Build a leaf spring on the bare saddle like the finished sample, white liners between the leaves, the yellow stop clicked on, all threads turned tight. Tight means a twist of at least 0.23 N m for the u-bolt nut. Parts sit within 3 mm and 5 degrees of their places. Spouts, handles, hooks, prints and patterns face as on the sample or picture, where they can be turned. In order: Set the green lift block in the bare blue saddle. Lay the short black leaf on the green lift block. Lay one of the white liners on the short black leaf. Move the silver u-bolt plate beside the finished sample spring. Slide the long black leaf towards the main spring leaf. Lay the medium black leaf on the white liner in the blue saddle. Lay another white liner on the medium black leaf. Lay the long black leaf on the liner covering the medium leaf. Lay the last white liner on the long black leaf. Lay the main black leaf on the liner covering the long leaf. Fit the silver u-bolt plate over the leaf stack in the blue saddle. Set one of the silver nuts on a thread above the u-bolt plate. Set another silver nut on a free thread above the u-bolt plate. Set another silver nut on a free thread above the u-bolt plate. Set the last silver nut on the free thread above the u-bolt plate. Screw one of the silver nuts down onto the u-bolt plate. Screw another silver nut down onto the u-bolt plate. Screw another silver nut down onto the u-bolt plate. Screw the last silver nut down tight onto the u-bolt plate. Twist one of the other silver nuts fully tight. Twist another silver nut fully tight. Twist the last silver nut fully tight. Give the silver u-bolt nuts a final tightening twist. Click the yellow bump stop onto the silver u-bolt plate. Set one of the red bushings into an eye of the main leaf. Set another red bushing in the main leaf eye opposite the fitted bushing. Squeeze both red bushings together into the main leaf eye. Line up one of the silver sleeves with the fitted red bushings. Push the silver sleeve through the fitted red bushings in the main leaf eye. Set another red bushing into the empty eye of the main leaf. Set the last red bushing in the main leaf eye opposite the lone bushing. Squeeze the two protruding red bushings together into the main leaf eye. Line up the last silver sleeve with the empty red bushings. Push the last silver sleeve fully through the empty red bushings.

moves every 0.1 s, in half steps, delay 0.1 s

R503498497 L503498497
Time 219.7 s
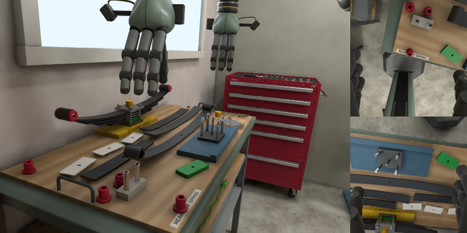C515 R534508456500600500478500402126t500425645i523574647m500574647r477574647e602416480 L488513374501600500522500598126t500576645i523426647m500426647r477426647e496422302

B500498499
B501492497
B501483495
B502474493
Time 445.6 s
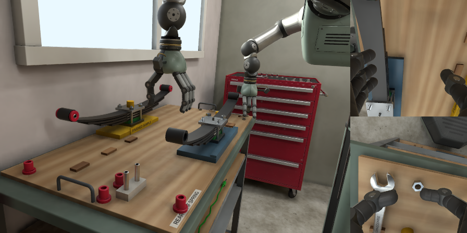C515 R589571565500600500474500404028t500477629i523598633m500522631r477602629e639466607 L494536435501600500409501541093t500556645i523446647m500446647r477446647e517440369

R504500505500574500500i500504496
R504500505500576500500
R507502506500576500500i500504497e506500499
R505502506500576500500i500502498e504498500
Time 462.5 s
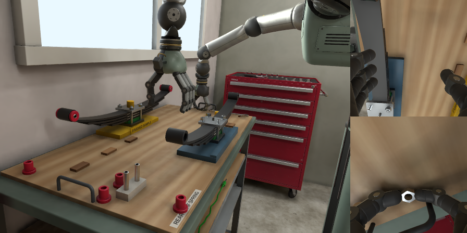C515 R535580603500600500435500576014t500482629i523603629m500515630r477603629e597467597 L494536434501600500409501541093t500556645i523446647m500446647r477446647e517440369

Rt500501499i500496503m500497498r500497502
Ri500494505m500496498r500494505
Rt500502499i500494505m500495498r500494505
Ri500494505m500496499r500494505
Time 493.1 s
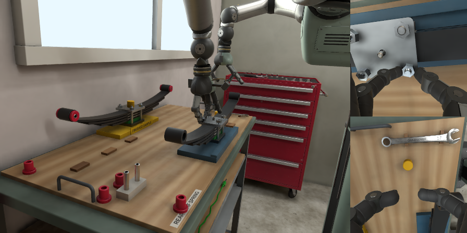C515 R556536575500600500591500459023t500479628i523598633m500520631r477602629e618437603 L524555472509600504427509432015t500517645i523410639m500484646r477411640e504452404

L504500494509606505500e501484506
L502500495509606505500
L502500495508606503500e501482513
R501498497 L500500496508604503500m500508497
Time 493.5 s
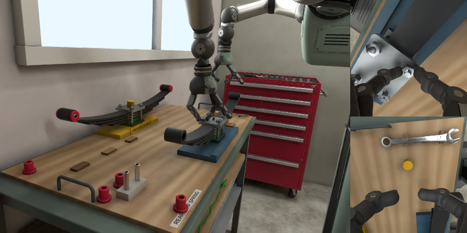C515 R557536574500600500591500459023t500479628i523598633m500520631r477602629e618437603 L525555472509600504401509506014t500516644i523410639m500484646r477411640e504448406

L498500496509602505500
L500498496509602505500t500499500m500507498e501482508
L500498496509604505500
L498500496509604505500m500507498
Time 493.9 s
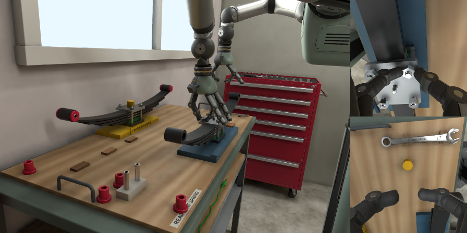C515 R557536574500600500591500459023t500479628i523598633m500520631r477602629e618437603 L525555472509600504433503574014t500517645i523410639m500485646r477411640e504445407

L499500498509602505500e503482512
L499500498508604503500m500505498
L504500500508604503500t500494498m500504499
L513498499508604503500
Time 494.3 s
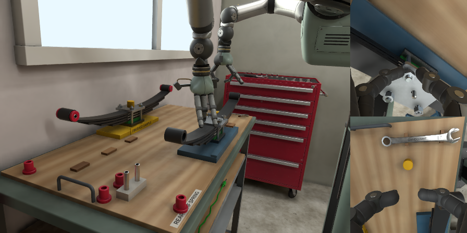C515 R556536574500600500591500459023t500479628i523598633m500520631r477602629e618437603 L522555472507600504504496600013t500519645i523410639m500488645r477411640e505441409

L521498497507604501500t500494498m500502500e499502503
L525498493506606499500t500494498m500502500e498506501
L529500487506608499500e501496506
L533502481504610500500i500496497
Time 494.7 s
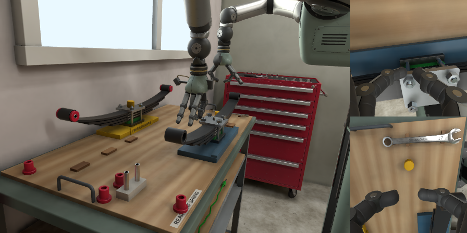C515 R556536575500600500591500459023t500479628i523598633m500520631r477602629e619437603 L523555473508600504573491568006t500514644i523410639m500491645r477411640e505440410

L514498487508606503500t500499500i500493495m500498501r500497498
L503502488505602502500t500503500i500494495m500495500r500491493
L500504489505594502500t500506500i500489491m500494500r500489492
L498502495505580502500t500506500r500489491
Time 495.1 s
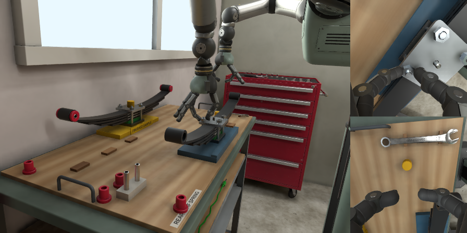C515 R557536574500600500591500459023t500479628i523598633m500520631r477602629e618437603 L525555472508600504600492498015t500518645i523405636m500485645r477404635e506437411

L499500498503546503500t500505500i500492493m500494501
L500500500503516501500t500502501m500493502
Lt500501500m500497501
hold
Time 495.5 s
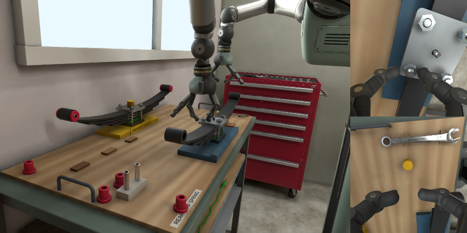C515 R556536574500600500591500459023t500479628i523598633m500520631r477602629e618437603 L525555472509600504597493477026t500522645i523399631m500479647r477398629e506436412

L501498497500494500500i500497497m500501500e501498508
L501500497497466499500e500502504
L502500499495432498500
L502498499494410496500
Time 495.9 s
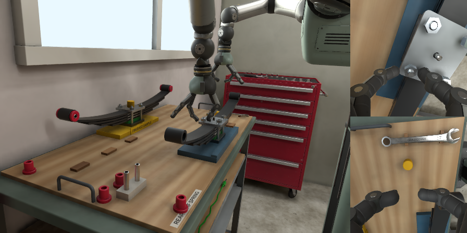C515 R556536574500600500591500459023t500479628i523598633m500520631r477602629e618437603 L525555472508600504600491504025t500522645i523399631m500480647r477398629e506437412

L501498497492400497500
L501500497491398495500e497516497
L502498499491398495500
L504498498492394497500
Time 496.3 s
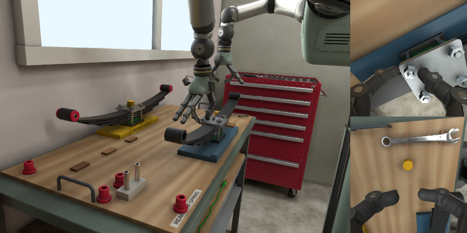C515 R556536574500600500591500459023t500479628i523598633m500520631r477602629e618437603 L524555472509600504569491572025t500522645i523399631m500480647r477398629e505440410

L504500498492394497500
L501500497492396497500
L501500497491396495500e498514496
L501500497491396495500
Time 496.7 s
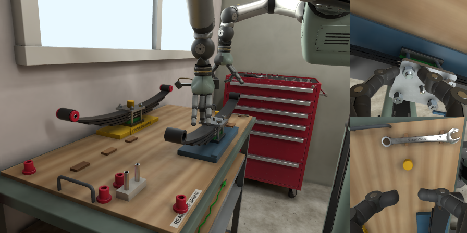C515 R556536574500600500591500459023t500479628i523598633m500520631r477602629e618437603 L525555472509600504495496600025t500522645i523399631m500480647r477398629e504445407

L502500499492396497500
L502500499492394497500
L505498502491394495500m500504499e498514501
L510498507493396494500m500506498
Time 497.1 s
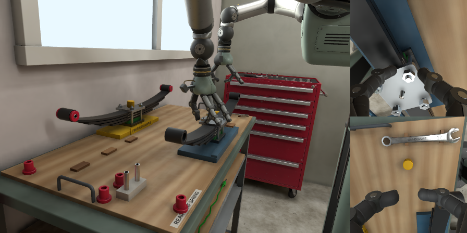C515 R556536574500600500591500459023t500479628i523598633m500520631r477602629e618437603 L523555470508600503433503574029t500522645i523399631m500475648r477398629e504448405

L513496514496394495500m500506498
L514494522497394497500m500506498
L514494531497394497500m500505499e498514505
L509494540498392496500e499510507
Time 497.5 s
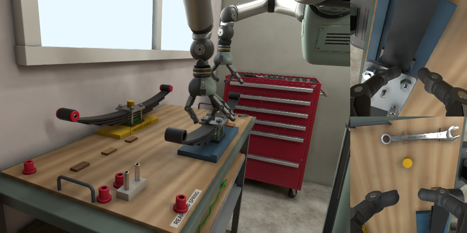C515 R556536573500600501591500459023t500479628i523598633m500520631r477602629e618437603 L525555470509600504401509494022t500522645i523399631m500483645r477398629e504451404

L503500512491392495500m500499501
L499498498492394497500m500498501
L502500490494394496500m500497501
Re497500499 L502500490494396496500e500514491
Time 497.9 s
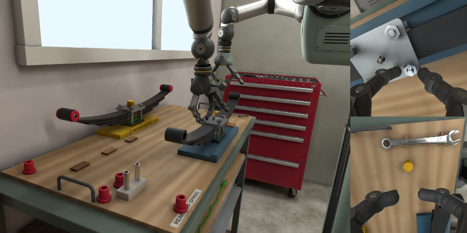C515 R557536575500600500591500459023t500479628i523598633m500520631r477602629e618437603 L525555473509600504437509423023t500522645i523399631m500481646r477398629e504455403

Re497502499 L502500495492396497500t500499500i500498498m500501500e499510498
L503498501492396497500t500496500m500504500
L501500502491398495500
L500500500491406495500t500496500m500499500
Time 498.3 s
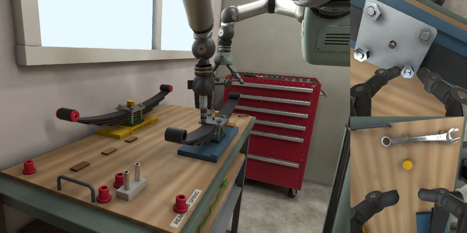C515 R557536574500600500591500459023t500479628i523598633m500520631r477602629e618437603 L525555472509600505510504401019t500520645i523400631m500483646r477398629e504458402

Re495500498 L501500497492420497500t500496500e501506502
L504500498497452499500t500498499i500498498m500503499r500500501
Lt500497499i500501500m500508498r500503503
L502500499500498500500i500503502r500506505
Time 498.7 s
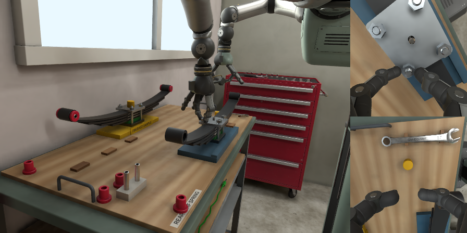C515 R556536574500600500591500459023t500479628i523598633m500520631r477602629e618437603 L525555472508600504547500412015t500517644i523401633m500484646r477398630e504459402

Li500503502m500505499r500506505
Li500501501r500506505
L503500497500506500500m500503500r500506505
L503500497503536501500
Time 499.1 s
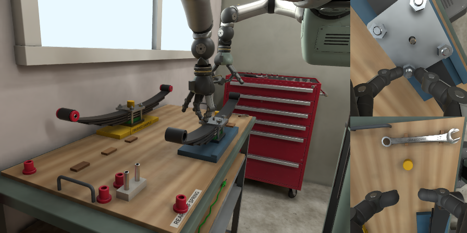C515 R556536574500600500591500459023t500479628i523598633m500520631r477602629e618437603 L525555472509600504546500411014t500517644i523407637m500485646r477405636e504459402

L501500497506568504500i500498498m500503499r500502501
Re496502500 L502500499508588503500r500499499e499488503
L504500498508598503500r500499499
L503500497509604505500m500504499r500502501
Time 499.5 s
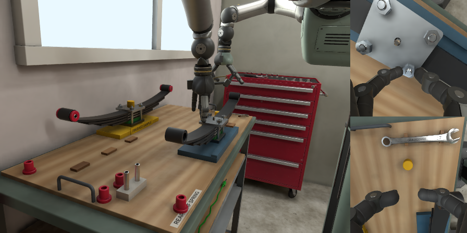C515 R556536574500600500591500459023t500479628i523598633m500520631r477602629e618437603 L525555472509600504495505400015t500517644i523408638m500485646r477407637e504458402

L501500497509606505500t500498500m500505499e499488503
L501500497508604503500i500496497m500506498r500503502
L503498497508604503500i500497497r500503502e500482511
L501500497508604503500r500503502
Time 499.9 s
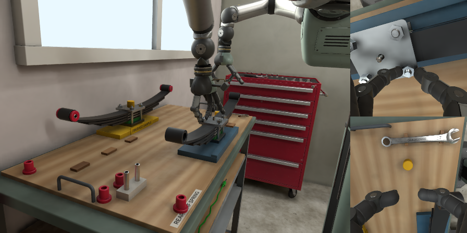C515 R556536574500600500591500459023t500479628i523598633m500520631r477602629e619438603 L525555472509600504419510443015t500517644i523409639m500485646r477410639e504454403

L501500497509604505500t500498499i500497498r500503502
L500500496509604505500
L500500496509606505500e500482504
L499500498508604503500
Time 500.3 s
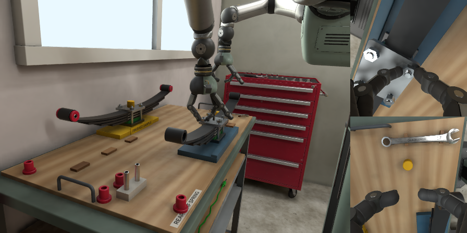C515 R557536574500600500591500459023t500479628i523598633m500520631r477602629e618437603 L525555472509600504402508519014t500516644i523407637m500485646r477413641e504451405

L499498498508606503500
L499498498509604505500
L499500498511604504500e502482510
L499500498511604504500
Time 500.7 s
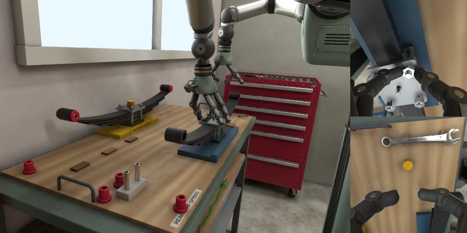C515 R557536574500600500591500459023t500479628i523598633m500520631r477602629e618437603 L525555472509600504445502584015t500517644i523406637m500485646r477413641e504447406

L501500497509604505500t500497499
L501500497509606505500
L500500500509606505500e502482510
L502500499509606505500
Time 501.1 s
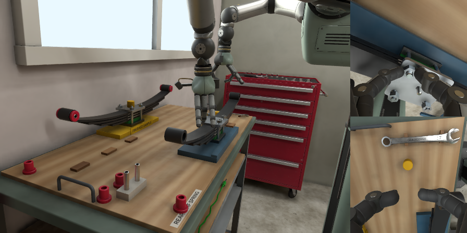C515 R556536574500600500591500459023t500479628i523598633m500520631r477602629e618437603 L525555472508600504521495598013t500517644i523406637m500486645r477413641e504443408

L502498499509606505500m500504499
L501500497508606503500e502482510
L501500497508604503500m500503499
L501500497508606503500t500499500m500501500
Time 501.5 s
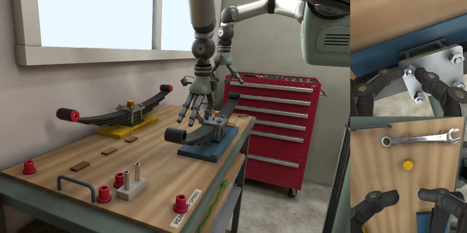C515 R556536574500600500591500459023t500479628i523598633m500520631r477602629e618437603 L525555472508600504585491552013t500518644i523406637m500487645r477413641e505439410

L501500497509604505500t500501500m500499500e503482512
L501500497508594503500
L501500497507580501500t500501500m500498500
L500500500505548502500
